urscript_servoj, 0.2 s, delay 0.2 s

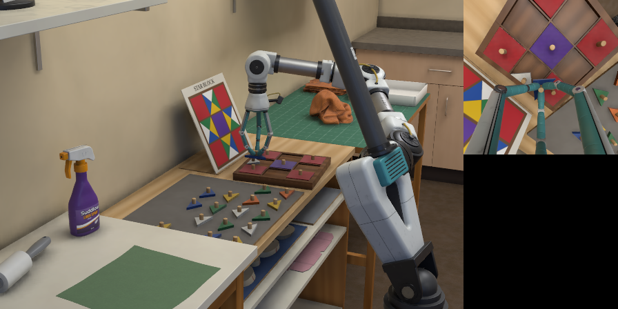R joints 147 53 -111 82 -72 97 92, 673 -307 834, -1 1 -100, -41 91 1, 7, tips 0 -9 199, 8 5 199, -9 6 199. Torso joints 72. Base. Camera -508 1644 1590, 52 -79 -32, -84 -55 0
servoj([2.5570, 0.9314, -1.9311, 1.4293, -1.2646, 1.6984, 1.6079])
rq_move(245)
set_thumb([0.000, -0.009, 0.199])
set_index([0.008, 0.005, 0.199])
set_middle([-0.009, 0.006, 0.199])
set_torso([0.072])
set_base([0.000, 0.000, 0.0000])

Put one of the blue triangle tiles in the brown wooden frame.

servoj([2.5239, 0.9633, -1.9352, 1.4417, -1.2962, 1.6704, 1.5956])
rq_move(255)
set_thumb([0.000, 0.003, 0.194])
set_index([-0.009, -0.004, 0.192])
set_middle([0.008, -0.003, 0.192])
set_base([0.000, 0.000, -0.0005])
